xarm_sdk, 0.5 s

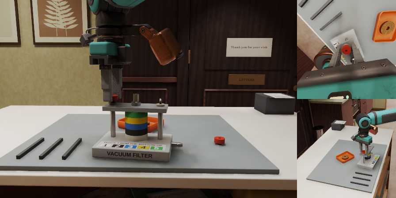R 763 17 141, -1 0 -100, 65 -76 0, 34. Base. Camera 219 211 231, 87 -47 -17, -47 -88 0
arm.set_servo_cartesian([762.7, 17.0, 141.2, -179.8, 0.2, 40.5])
arm.set_gripper_position(260)
base.move(0.0, 0.0, 0.0)

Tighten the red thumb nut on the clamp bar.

arm.set_servo_cartesian([762.9, 17.6, 141.9, -179.8, 0.1, 115.2])
base.move(0.1, 0.0, 0.0)
